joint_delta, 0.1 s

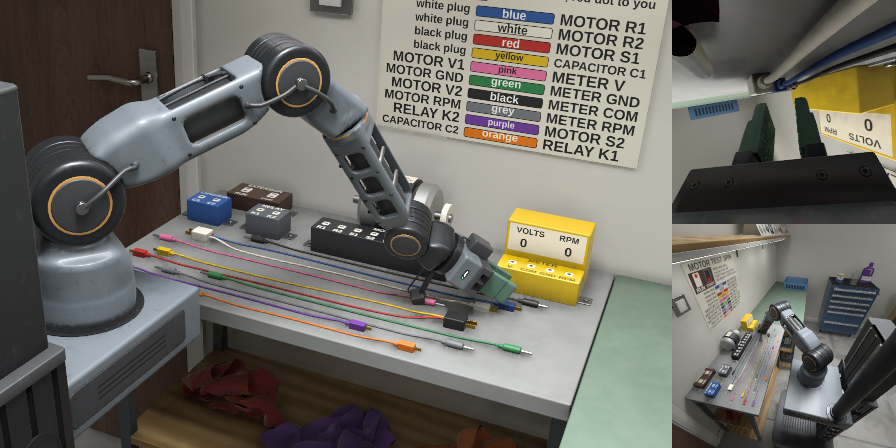R joints 38 60 87 -138 30 -25, 529 -451 842, 40 -75 -53, 88 47 0, 25. Torso joints 517. Base. Camera -698 -709 1492, 83 38 -41, 43 -90 3

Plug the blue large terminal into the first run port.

R503529471492499504500 B500500500
